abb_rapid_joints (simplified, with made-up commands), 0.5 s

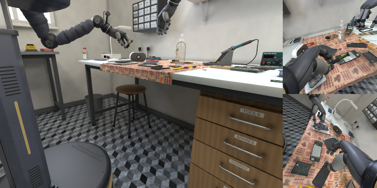R joints 101 71 -113 96 119 -48 -46, 519 -328 957, -1 0 -100, 53 84 0, 32, tips 15 23 124, 24 70 126, 6 70 125, -10 40 66, -21 39 59. L joints 25 12 -43 106 25 -61 41, 506 -80 887, -1 -52 -86, -94 30 -16, 7, tips 15 -36 124, 24 -59 125, 7 -58 125, -10 -43 56, -22 -41 51. Torso joints 703. Base. Camera -283 -670 856, 82 49 -29, 52 -86 0
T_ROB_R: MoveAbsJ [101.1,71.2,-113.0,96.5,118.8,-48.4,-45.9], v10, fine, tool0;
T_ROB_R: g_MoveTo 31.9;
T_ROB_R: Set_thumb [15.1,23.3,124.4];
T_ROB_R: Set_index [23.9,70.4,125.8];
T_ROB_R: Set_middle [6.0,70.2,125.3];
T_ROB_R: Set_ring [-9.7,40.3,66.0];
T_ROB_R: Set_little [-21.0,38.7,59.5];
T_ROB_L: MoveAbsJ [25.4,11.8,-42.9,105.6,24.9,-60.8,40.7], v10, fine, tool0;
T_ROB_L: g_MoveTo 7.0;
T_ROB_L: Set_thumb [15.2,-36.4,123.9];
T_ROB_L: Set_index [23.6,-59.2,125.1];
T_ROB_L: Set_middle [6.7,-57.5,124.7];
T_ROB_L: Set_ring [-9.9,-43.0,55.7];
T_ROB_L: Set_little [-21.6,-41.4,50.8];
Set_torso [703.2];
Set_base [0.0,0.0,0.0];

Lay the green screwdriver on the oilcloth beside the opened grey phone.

T_ROB_R: g_MoveTo 32.4;
T_ROB_R: Set_thumb [15.3,23.4,124.4];
T_ROB_R: Set_index [23.8,71.1,125.8];
T_ROB_R: Set_middle [6.0,70.8,125.3];
T_ROB_R: Set_ring [-9.7,40.4,66.2];
T_ROB_R: Set_little [-20.8,38.7,59.5];
T_ROB_L: MoveAbsJ [37.6,7.3,-55.1,100.9,21.3,-74.5,38.4], v100, fine, tool0;
T_ROB_L: g_MoveTo 0.0;
T_ROB_L: Set_thumb [16.2,-47.9,120.1];
T_ROB_L: Set_index [22.5,-53.3,123.3];
T_ROB_L: Set_middle [6.3,-53.0,122.6];
T_ROB_L: Set_ring [-10.0,-43.3,55.5];
T_ROB_L: Set_little [-21.3,-41.4,50.8];
